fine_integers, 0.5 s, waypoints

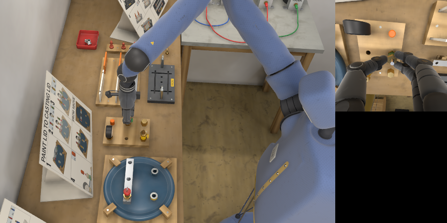R 735 -193 69, 0 0 -100, 19 -98 0, 16, tips 0 -21 175, 15 18 178, -15 17 177. Base. Camera 467 826 1389, 6 -63 -77, -98 -19 7
73492,-19262,6880,31236,3001,39,1558,0,-2065,17544,1517,1750,17752,-1517,1737,17747,0,0,0

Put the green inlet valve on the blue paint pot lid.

73394,-19116,12845,31244,3002,41,58,0,635,16243,1517,-450,16852,-1517,-463,16847,5,-6,0
